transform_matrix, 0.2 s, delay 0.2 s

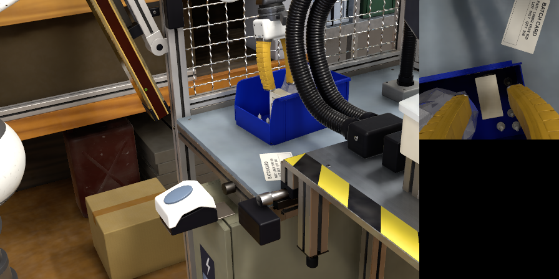R 428 -673 133, -13 -15 -98, -77 64 0, 49. Camera -830 -974 630, 83 33 -44, 34 -94 -6
matrix: -0.628 -0.766 -0.135 0.428 -0.751 0.643 -0.154 -0.673 0.205 0.004 -0.979 0.133; gripper: 0.049

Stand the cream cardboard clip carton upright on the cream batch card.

matrix: -0.629 -0.766 -0.132 0.428 -0.750 0.643 -0.157 -0.676 0.205 0.001 -0.979 0.120; gripper: 0.048
